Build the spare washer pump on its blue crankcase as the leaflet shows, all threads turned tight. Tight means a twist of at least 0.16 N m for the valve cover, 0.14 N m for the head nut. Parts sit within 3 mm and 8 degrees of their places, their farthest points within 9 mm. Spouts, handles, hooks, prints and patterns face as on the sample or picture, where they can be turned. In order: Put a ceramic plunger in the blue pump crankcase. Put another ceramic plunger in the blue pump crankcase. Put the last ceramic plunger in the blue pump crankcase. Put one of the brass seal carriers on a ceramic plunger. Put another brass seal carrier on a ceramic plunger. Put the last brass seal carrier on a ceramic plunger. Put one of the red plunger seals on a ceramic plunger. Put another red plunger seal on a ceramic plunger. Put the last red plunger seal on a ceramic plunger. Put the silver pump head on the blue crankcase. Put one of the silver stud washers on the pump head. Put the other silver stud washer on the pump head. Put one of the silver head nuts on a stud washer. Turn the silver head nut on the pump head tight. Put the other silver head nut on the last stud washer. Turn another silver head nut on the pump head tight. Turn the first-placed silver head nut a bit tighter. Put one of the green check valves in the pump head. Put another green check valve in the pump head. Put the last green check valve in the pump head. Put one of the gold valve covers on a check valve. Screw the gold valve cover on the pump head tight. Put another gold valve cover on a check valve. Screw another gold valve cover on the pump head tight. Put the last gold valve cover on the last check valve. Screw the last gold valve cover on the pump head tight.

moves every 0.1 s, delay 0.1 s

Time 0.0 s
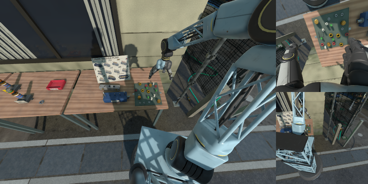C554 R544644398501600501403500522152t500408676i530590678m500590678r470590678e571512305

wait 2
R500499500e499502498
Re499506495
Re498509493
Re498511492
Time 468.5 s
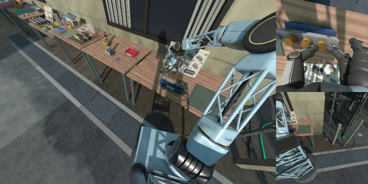C554 R577657422499600500428500570021t500476676i530594676m500520678r470594677e594530324

R501500500499549499500e481493502
R501500500499550500500
R501500500500550500500
R501499500500550499500
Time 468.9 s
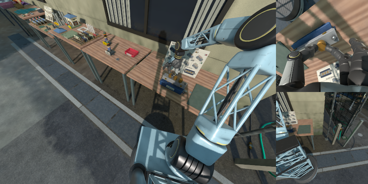C554 R577657422499600500481500598021t500476676i530594676m500520678r470594677e586527325

R501500500500549499500
R501500500499549500500
R501499500500550500500
R501500500500550499500e483497502
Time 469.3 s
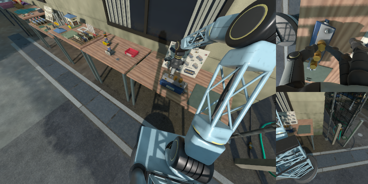C554 R577657422499600500556500583021t500475676i530594676m500519678r470594677e578525325

R501499499500549499500
R501500499499549500500
R501500499499550500500
R501500499500544499500t500510497m500486495
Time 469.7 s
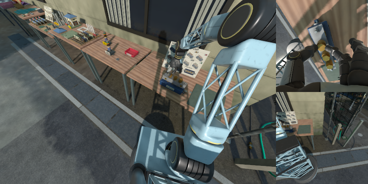C554 R577657422499600500596501527021t500475676i530594676m500519678r470594677e571524326

R501499500500531499500t500502499m500497499
R500499500500509500500t500499500m500501500
R500498501500481500500
R499496501500459500500t500499500m500501500
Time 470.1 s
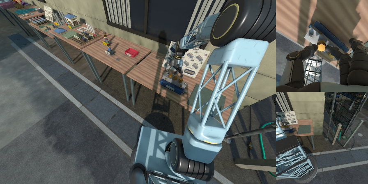C554 R577657422500600500600500504024t500473676i530594676m500521678r470594677e569524326

R499495500500451500500
R500496500500450501500t500496500m500504500e521501495
R500497500500450501500t500494499i500514493m500507499r500514493e522502496
R500499500500450501500t500496500i500520489r500519490
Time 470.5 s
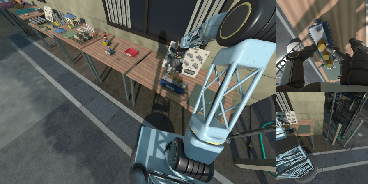C554 R577655422500600500569500572032t500470676i530597675m500525678r470598675e576524325

R499500500500449500500t500499500i500520488m500504500r500517490
R499500500500449500500t500501500i500517488r500512492
R500500500500449501500t500502500i500512491r500509493
R501500500500449501500m500499500r500509493e524506497
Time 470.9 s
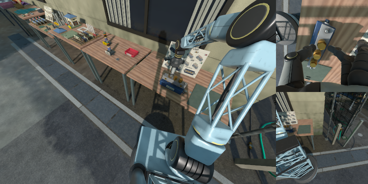C554 R577655422500600500504500600037t500469676i530621660m500529678r470617664e583526324

R501500500500449501500t500501500i500503497r500508493
R500500499501449501500i500501499
R499500500501450501500
R500500500500450500500i500501499r500503497
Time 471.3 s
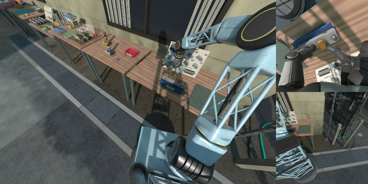C554 R577655422500600500445500583035t500470676i530624658m500528678r470622659e592528323

R500500500500449500500
R500500500500449500500e524511499
R500500499500449501500r500504497
R500501499500449501500
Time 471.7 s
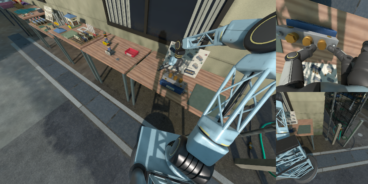C554 R577655422500600500404500527035t500470676i530624657m500528678r470622659e602532323

R500503500500449500500r500502498
R500503500501450500500
R500504500501450500500e525517500
R500504499500450501500t500502500m500498500e526519501
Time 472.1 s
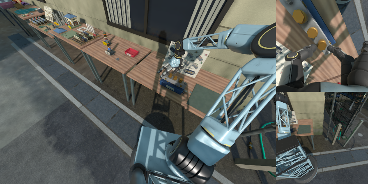C554 R577656422500600500410500457035t500470676i530624657m500528678r470625657e611538323

R501502500500450501500t500505500m500495500e524518501
R500500500500453500500
R499500500500466500500t500505500m500495500
R499500500500484500500t500505500m500495500
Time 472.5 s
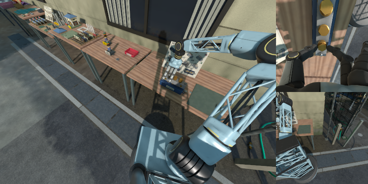C554 R577657422500600500461500408026t500474676i530625657m500523678r470625657e618544323

R500500500500510500500t500505500m500495500
R500500500500533500500t500502500m500496499
R500500500500547500500t500507497i500495504m500487495r500495505e482486499
R500501500500551500500t500513495i500493506m500479491r500493506
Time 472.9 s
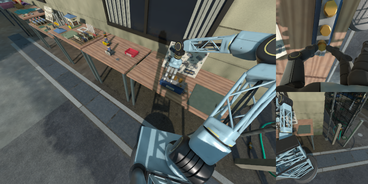C554 R577657422500600500432500427023t500476676i530624658m500522678r470624658e615541323

R500501500500551500500t500514494i500492506m500477490r500493506
R500500500499550499500t500515495i500492506m500476491r500492506
R500500500499550500500i500492506r500492506
R500500500500551500500t500514495i500492505r500492506e479488501
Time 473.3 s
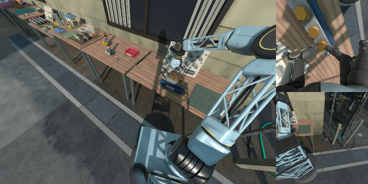C554 R577657422500600500402500480021t500477675i530615664m500521678r470616665e605535323

R500500500500551500500i500492505r500492505
R500500500499550499500i500492505r500492505
R500500501499550499500i500492505r500493504
R500501500500551499500i500492505r500493504
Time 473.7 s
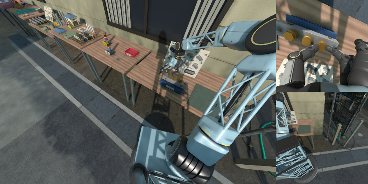C554 R577657422500600499413500549020t500477675i530605671m500521678r470606671e596530324

R500500500500551500500i500491504e481492501
R500501500500550500500r500495502
R501501501500550500500
R500500500500550499500i500499501r500497501
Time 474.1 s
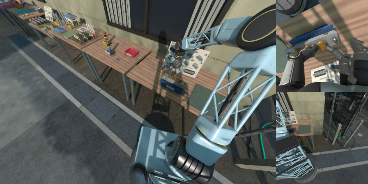C554 R577657422500600500466500594020t500477675i530595676m500521678r470599675e587527324

R501501500500551499500r500496501
R501501500500551499500
R501501500500551500500e484497502
R501501500500550500500
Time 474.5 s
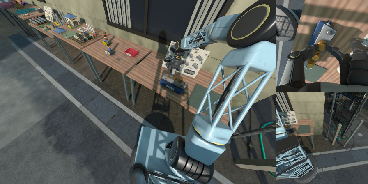C554 R577657422500600500536500593020t500477675i530595676m500521678r470594676e579525325

R501501500500550500500
R500501500499550499500
R500501500499551499500
R501501500500551499500m500479491
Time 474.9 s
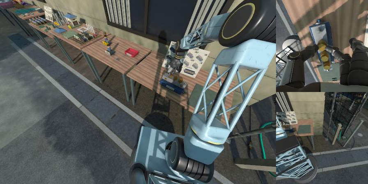C554 R577657422500600500588500547020t500477675i530595676m500520678r470594676e571524326

R501501500500541500500t500507498m500489497
R501501500500526500500t500501500m500500501
R501501500500513500500t500499500m500501500
hold
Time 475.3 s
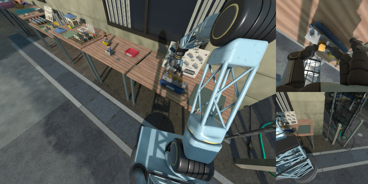C554 R577657422499600500600501498023t500475676i530595676m500522679r470594676e567524327

Rt500500499m500501499
Rt500499500i500504498m500502500r500504498
Rt500495500i500507497m500506500r500507497
Rt500495500i500517491r500515492
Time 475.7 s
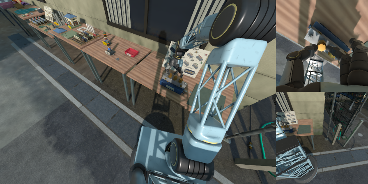C554 R577657422500600500600500497028t500473676i530598675m500524678r470597674e567524327

Rt500494500i500516490r500521488
R499499500500493500500t500499500i500518487r500519488
R499498500500475500500i500511491r500514490e511500498
R500497500500459500500i500510492r500508494
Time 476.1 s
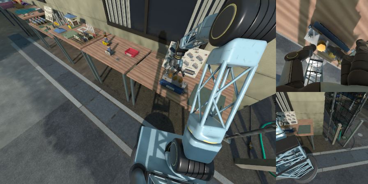C554 R577657422500600500599500511036t500469676i530618662m500528678r470619661e568524326

R501496500500451500500i500506495r500505496
R500496501500450500500
R499497500500450501500
R500499500500450501500i500501499
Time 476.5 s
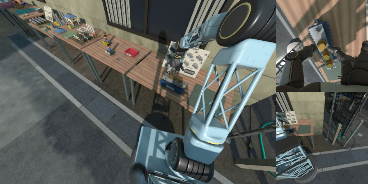C554 R577656422501600500575500566035t500469676i530624658m500528678r470624658e575524325

R500499500500450501500e522504497
R500500500500450500500
R500500500500451501500
R500500500500451501500
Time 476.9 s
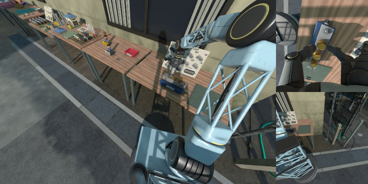C554 R577656422500600500506500600035t500470676i530624657m500528678r470624657e583526324

R500500500501450501500
R500500499501450500500
R500500499500450500500e523508498
R499500500500451500500
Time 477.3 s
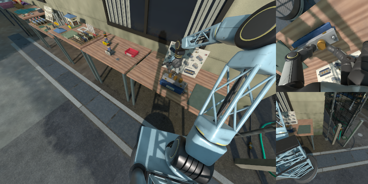C554 R577655422500600500440500580035t500470676i530625657m500528678r470624657e591528323

R500500501500451501500
R500500500500450501500
R500500499500450500500
R501500500500450500500
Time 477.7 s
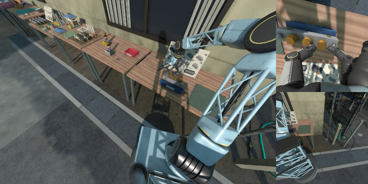C554 R577655422500600500405500531035t500470676i530625657m500528678r470624657e600532323

R500501499500451500500e524513500
R500503500500451501500
R500504500500451501500
R500504500500450500500
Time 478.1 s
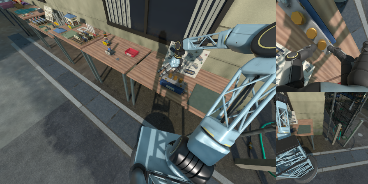C554 R577656422500600500407500462035t500470676i530625657m500528678r470624657e610538323

R499503500501450500500t500503500m500497500
R500502499501450501500t500505500m500495500
R501500500500453501500t500505500m500495500e523518500
R500500500500467500500t500505500m500495500
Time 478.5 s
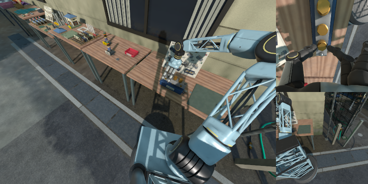C554 R577657422500600500454500411029t500473676i530625657m500525678r470624657e618544323

Rt500505500m500495500
R499500500500514500500t500505500m500499500
R500500500500536500500t500503499i500499501m500495498
R500500500500548500500t500508497i500495505m500486495r500497502e480484500
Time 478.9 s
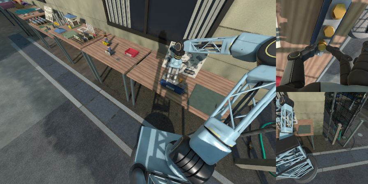C554 R577658422500600500460500408024t500476676i530625657m500523679r470624657e617543323

R499500499500550499500t500513495i500493506m500477491r500493506
R500500500499550500500t500515494i500493506m500477490r500493506
R500500500499549500500t500516494i500492506m500477491r500492506
R500500500500549500500i500492506r500492506e480488501
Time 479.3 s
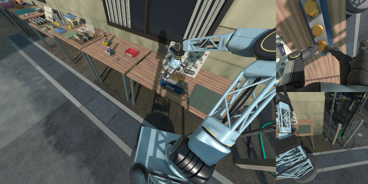C554 R577658422500600500407500464021t500477676i530617664m500521678r470617664e608537323

R500500500500549499500i500492506r500492506
R500500500500550500500i500492505r500492505
R500500500500550500500i500492505
R499500500500549500500
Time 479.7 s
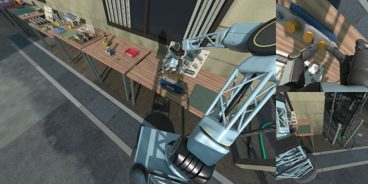C554 R577658422500600500403500524021t500477676i530608670m500521678r470607670e599532323

R499500500499549500500i500494503r500495503
R500500500499549500500r500494503e481494502
R500500500500550499500i500496502r500494503
R500500500500550499500i500495502
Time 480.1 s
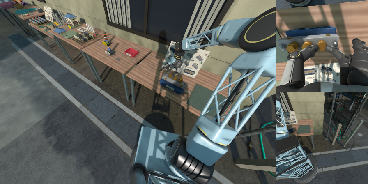C554 R577657422500600500440500580021t500477676i530601674m500521678r470601674e591528324

R499500500500549500500r500496502
R500501501500549500500
R500500500500549500500i500497501r500496501e483496503
R499500501500550499500
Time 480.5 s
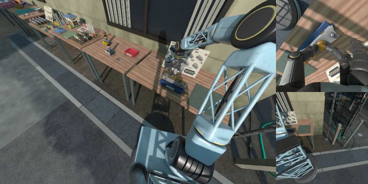C554 R577657422500600500514500599021t500477676i530596676m500521678r470596676e582526325

R500501501500550500500
R500500501500549500500
R500501501500549500500
R500501501500549499500
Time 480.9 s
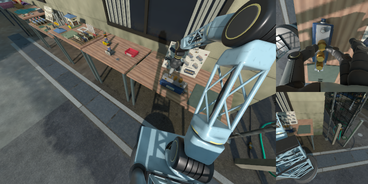C554 R577657422500600500568500573021t500477676i530594676m500521678r470595676e575525326

R500501501500549499500e483499503
R500501501500549499500t500514495m500480492
R500500501500539500500t500506498m500491497
R500501501500525500500t500499500m500500501
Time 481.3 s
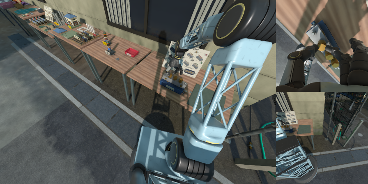C554 R577657422500600500600500508021t500477676i530594676m500521678r470595676e568524327

R500501501500512500500m500501500
Rt500499500
Rt500499500m500500499
Rt500498500i500502499m500501500r500502499
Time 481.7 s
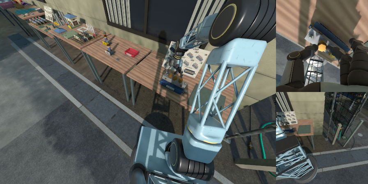C554 R577657422500600500600500497026t500474676i530594676m500523678r470595676e567524327

Rt500495500i500507497m500505500r500507497
Rt500494500i500516492m500506500r500518490
Rt500496500i500517490m500504500r500520488
Rt500499500i500516490m500501500r500519488
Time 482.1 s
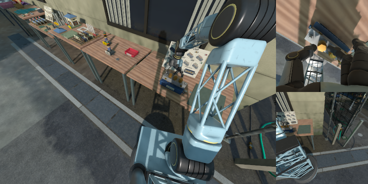C554 R577658422500600500600500497036t500469676i530610668m500528678r470613666e567524327

R500498500500486500500i500515489r500513491
R500497500500467500500i500511491r500508494
R501496500500454500500i500507494
R501496500500450500500r500502498
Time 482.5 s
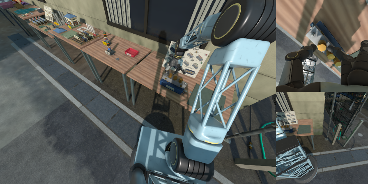C554 R577657422500600500594500534035t500470676i530623658m500528678r470623658e570524326

R500496500500449501500
R500498499500450501500e522502497
R500499499500450501500r500503497
R500500500500450500500
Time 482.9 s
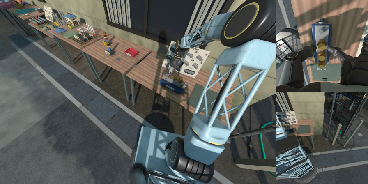C554 R577656422500600500549500587035t500470676i530624657m500528678r470622659e578525325

R499500500500450500500
R500500500500450501500
R501500500500450501500e523507498
R501500500500450501500
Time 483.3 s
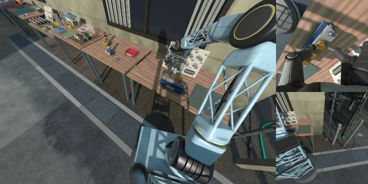C554 R577656422500600500480500598035t500470676i530624657m500528678r470622659e586526324

R499500500500450500500
R499500500500450500500
R500500500500450501500
R501500500500450501500e525509498
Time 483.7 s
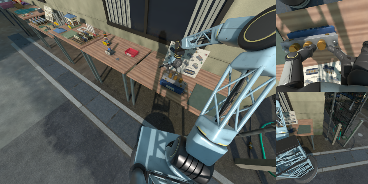C554 R576656422500600500421500561035t500470676i530624657m500528678r470622659e594529323

R501500499500450501500
R500500500501450500500
R499501500500450500500
R500502500500450500500
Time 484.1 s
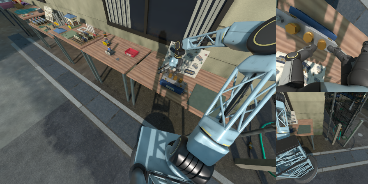C554 R577656422500600500400500495035t500470676i530624657m500528678r470622659e603534323

R500503500500450501500e525516500
R500504499500450501500
R500504499500451500500t500501500r500502498
R500503500501451500500t500505500m500496500
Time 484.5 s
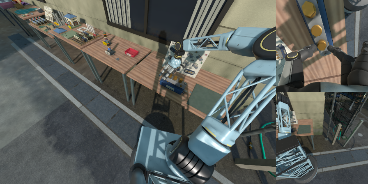C554 R577657422500600500427500432035t500470676i530624657m500528678r470622659e612540323

R500501500500450501500m500495500e524519500
R501500500500457501500t500505500m500495500r500503497
R500500500500473500500t500505500m500495500
R499500500500497500500t500505500m500499500
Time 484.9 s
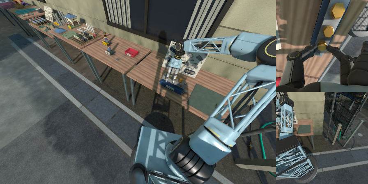C554 R576658422500600500476500403025t500475676i530624657m500524678r470621660e620546323

R499500499500524500500t500501500
R500501500500542500500t500506498i500498502m500491497r500502498e483486500
R499500500500550499500t500511495i500493506m500482493r500499501
R500500500499550499500t500516494i500493506m500476491r500495504
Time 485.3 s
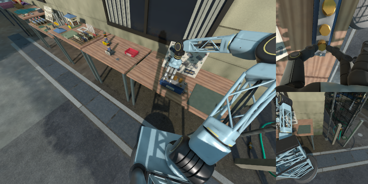C554 R577658422500600500435500424022t500476676i530622659m500522678r470620661e614541323

R500499500500550500500i500492506m500478491r500493506
R500499499500550500500i500492506m500478491r500492506e480486500
R500499499500550500500i500492506r500493505
R499500500499550500500i500492505
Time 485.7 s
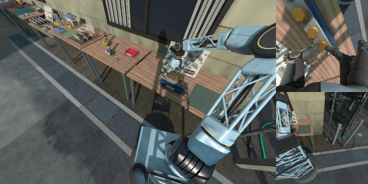C554 R577658422500600500400500493021t500477676i530611668m500521677r470608670e605535323

R499499500500550500500i500492505r500499501
R499500500500550499500i500492505
R499500500500549499500i500492505e480491501
R499500500499549500500
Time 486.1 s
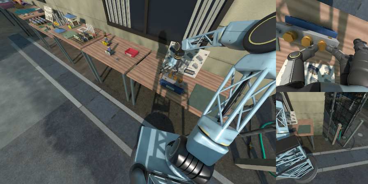C554 R577658422501600500415501552021t500477676i530603673m500521677r470608670e596531324

R499500500500550500500
R499500500500550500500
R499500500500550500500
R499500500500550500500
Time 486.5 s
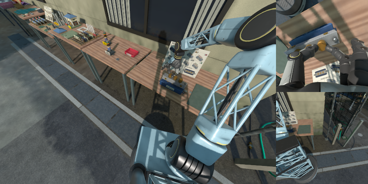C554 R577658422500600500469500595021t500477676i530600675m500521677r470608670e588528325

R499500500500550499500
R499500500500549500500
R499500501500549500500e484497502
R499500501500550500500
